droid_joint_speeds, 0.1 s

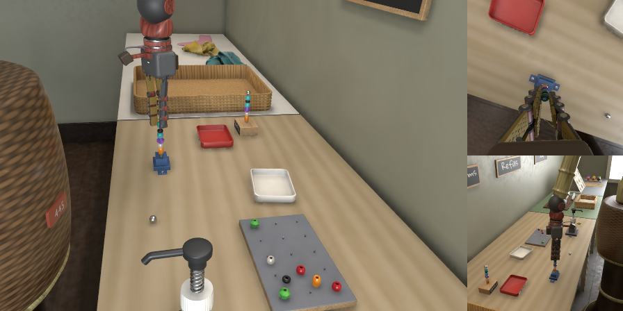R joints -62 29 37 96 -1 19 25, 268 449 136, 1 0 -100, 61 -79 1, 14. Torso joints 410. Camera 471 -476 531, -1 88 -47, 100 4 5

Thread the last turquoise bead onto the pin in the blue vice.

[0.02, 0.03, 0.02, -0.01, 0.12, -0.05, -0.14, 0.80, 0.000]
